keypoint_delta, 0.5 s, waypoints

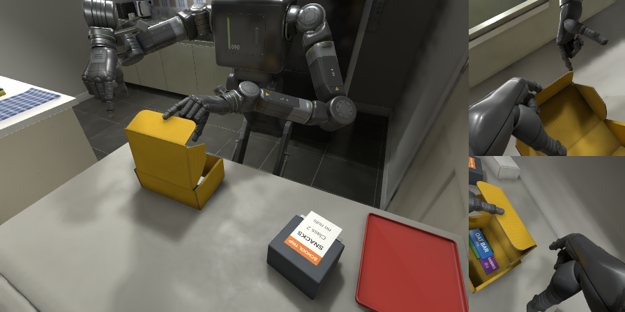R -321 278 597, 0 100 0, 3 0 -100, 71, tips 15 -12 123, 15 106 124, 7 44 74, -10 40 66, -22 39 60. L -153 339 564, -63 58 -51, 46 81 36, 73, tips 15 12 123, 15 -109 122, 7 -44 74, -10 -40 66, -21 -39 59. Base. Camera 537, -2 62 79, 100 3 0

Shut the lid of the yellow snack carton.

R589519442500501495499501504t500501500i500500500m500500500r500500500l500500500 L494521492528516523518549514t500500500i501516504m500500500r500499500l501500500 B500500500
